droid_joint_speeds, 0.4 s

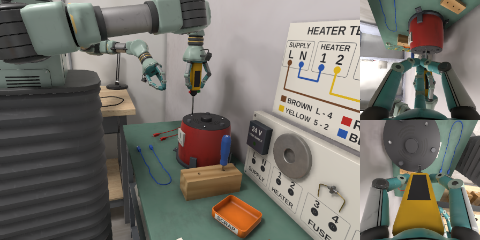R joints 101 5 -96 70 -115 110 54, 556 11 303, 1 -2 -100, -90 43 -2, 39, tips 0 -31 146, 24 14 146, -21 11 145. L joints 71 63 -75 118 -94 52 82, 475 153 268, 25 -73 -64, 71 59 -38, 0, tips 0 8 146, 6 -3 147, -7 -3 146. Torso joints 465. Base. Camera 149 -770 481, 39 85 -35, 92 -40 5

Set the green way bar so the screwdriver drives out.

[0.00, 0.00, 0.00, 0.00, 0.00, 0.00, 0.00, 0.83, 0.000, 0.000, 0.000, -0.006, 0.019, 0.008, 0.016, -0.005, -0.018, 0.00, 0.00, 0.00, 0.00, 0.00, 0.00, 0.00, 1.00, 0.000, 0.000, 0.000, 0.000, 0.000, 0.000, 0.000, 0.000, 0.000, 0.000, 0.000, 0.000, 0.000]
